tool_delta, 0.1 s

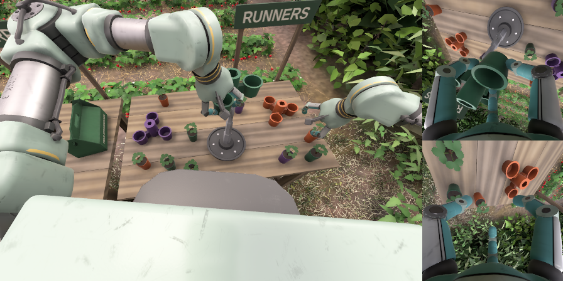R 398 477 362, 10 90 42, 20 -44 88, 81, tips 0 -49 146, 42 24 146, -42 24 146. L 34 359 338, 26 92 29, -65 39 -65, 55, tips 0 34 146, 31 -18 146, -32 -18 146. Base. Camera 715, 0 87 50, 100 0 0

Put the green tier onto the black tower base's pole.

R500500500500500500501t500500500i501501500m499501500 L525514514500500500485t500485495i479511492m520510492 B500500500
